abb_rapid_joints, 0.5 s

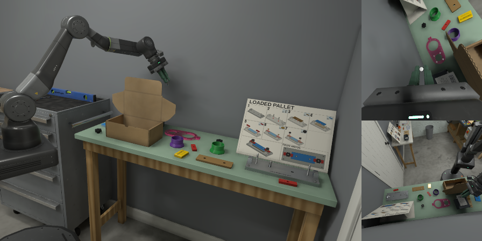R joints 0 44 52 -26 60 -82, 776 -139 1178, 42 -37 -83, -90 -10 -42, 11. Torso joints 499. Base. Camera -124 -1207 1382, 66 68 -30, 73 -68 7
MoveAbsJ [-0.3,44.2,51.8,-25.9,59.7,-82.1], vmax, fine, tool0;
g_MoveTo 10.7;
Set_torso [498.7];
Set_base [0.0,0.0,0.0];

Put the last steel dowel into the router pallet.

MoveAbsJ [11.5,42.3,53.1,-19.9,53.4,-89.5], vmax, fine, tool0;
g_MoveTo 0.9;
Set_base [0.0,0.1,0.0];
